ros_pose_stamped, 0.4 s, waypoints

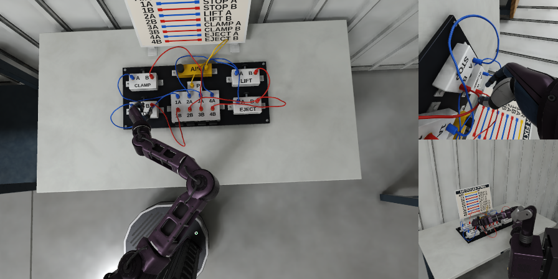R 459 -537 972, 17 -77 -61, 96 26 -6, 14, tips 13 21 104, 13 58 105, 6 37 62, -8 34 56, -18 32 50. Base. Camera 103 -521 2113, 8 -7 -99, -74 -67 -1
pose: {position: {x: 0.4588, y: -0.5366, z: 0.9720}, orientation: {x: 0.537, y: 0.720, z: -0.288, w: 0.331}}
gripper: {position: 0.0141}
thumb: {thumb_x: 0.0128, thumb_y: 0.0206, thumb_z: 0.1042}
index: {index_x: 0.0128, index_y: 0.0579, index_z: 0.1053}
middle: {middle_x: 0.0057, middle_y: 0.0367, middle_z: 0.0624}
ring: {ring_x: -0.0084, ring_y: 0.0338, ring_z: 0.0555}
little: {little_x: -0.0184, little_y: 0.0324, little_z: 0.0500}
base: {forward: 0.0000, left: 0.0000, turn_left: 0.000}

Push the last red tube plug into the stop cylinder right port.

pose: {position: {x: 0.4310, y: -0.4948, z: 1.0548}, orientation: {x: 0.537, y: 0.721, z: -0.288, w: 0.331}}
gripper: {position: 0.0145}
thumb: {thumb_x: 0.0127, thumb_y: 0.0199, thumb_z: 0.1045}
index: {index_x: 0.0127, index_y: 0.0580, index_z: 0.1052}
middle: {middle_x: 0.0057, middle_y: 0.0374, middle_z: 0.0617}
ring: {ring_x: -0.0085, ring_y: 0.0340, ring_z: 0.0547}
little: {little_x: -0.0182, little_y: 0.0325, little_z: 0.0502}
base: {forward: -0.0001, left: 0.0000, turn_left: 0.000}
